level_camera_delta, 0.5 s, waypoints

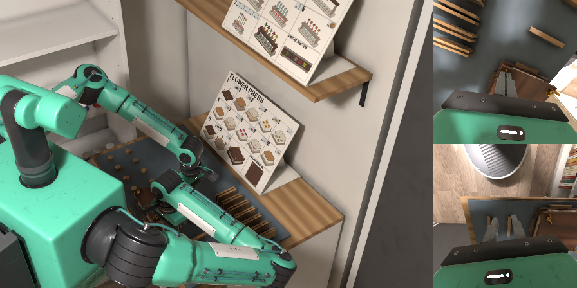R -135 1239 1054, -1 100 0, -70 -1 71, 30. L -78 1281 1249, 0 100 -1, -70 0 -72, 2. Base. Camera 1366, 0 64 77, 100 0 0

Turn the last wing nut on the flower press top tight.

R500500500500500500500 L502500501500637500498
